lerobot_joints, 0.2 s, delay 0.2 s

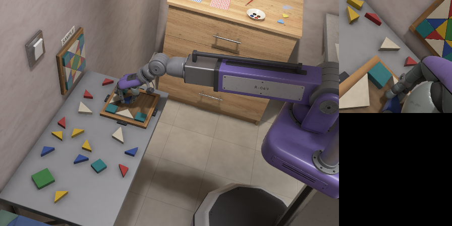R joints -14 79 86 7 -42 -14, 688 193 49, 2 -3 -100, 91 41 0, 20, tips 14 29 122, 23 60 122, 6 67 123, -8 28 64, -17 31 57. Torso joints 699. Base. Camera 115 1016 1071, 29 -62 -73, -84 -53 12
{"j1.pos": -14.4, "j2.pos": 79.0, "j3.pos": 86.4, "j4.pos": 6.6, "j5.pos": -42.0, "j6.pos": -13.9, "grip.pos": 21, "thumb_x.pos": 14.4, "thumb_y.pos": 29.1, "thumb_z.pos": 121.5, "index_x.pos": 23.4, "index_y.pos": 59.9, "index_z.pos": 122.3, "middle_x.pos": 6.4, "middle_y.pos": 67.5, "middle_z.pos": 122.9, "ring_x.pos": -7.7, "ring_y.pos": 28.4, "ring_z.pos": 64.2, "little_x.pos": -17.2, "little_y.pos": 31.0, "little_z.pos": 56.7, "t1.pos": 698.8, "forward.pos": 0.0, "left.pos": 0.0, "turn_left.pos": 0.0}

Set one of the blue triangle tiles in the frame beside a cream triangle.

{"j1.pos": -14.6, "j2.pos": 77.7, "j3.pos": 88.1, "j4.pos": 5.3, "j5.pos": -40.7, "j6.pos": -10.9, "grip.pos": 5, "thumb_x.pos": 15.3, "thumb_y.pos": 42.1, "thumb_z.pos": 117.6, "index_x.pos": 22.4, "index_y.pos": 57.2, "index_z.pos": 122.4, "middle_x.pos": 6.4, "middle_y.pos": 57.2, "middle_z.pos": 119.0, "ring_x.pos": -7.8, "ring_y.pos": 28.4, "ring_z.pos": 63.1, "little_x.pos": -16.4, "little_y.pos": 30.3, "little_z.pos": 57.6, "t1.pos": 698.8, "forward.pos": 0.1, "left.pos": 0.1, "turn_left.pos": 0.0}
